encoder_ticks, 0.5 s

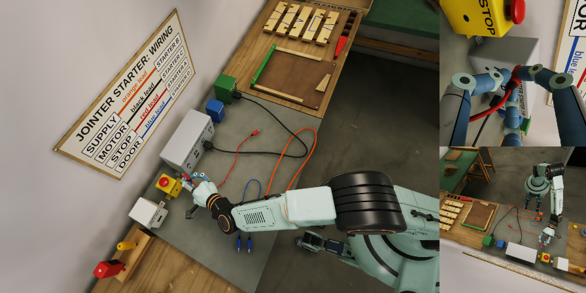R joints -26 41 93 63 -42 -9, 694 192 154, 89 -20 -41, 23 -59 77, 10, tips 0 -11 144, 13 7 145, -12 6 145. Torso joints 281. Base. Camera 416 275 908, 29 -31 -91, -87 -48 -11
1750,2516,3102,2762,1572,1950,10,0,-11,144,13,7,145,-12,6,145,281,0,0,2048

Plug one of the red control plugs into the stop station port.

1742,2610,3094,2547,1562,2358,0,0,0,138,-7,-4,132,8,-2,133,281,0,0,2048
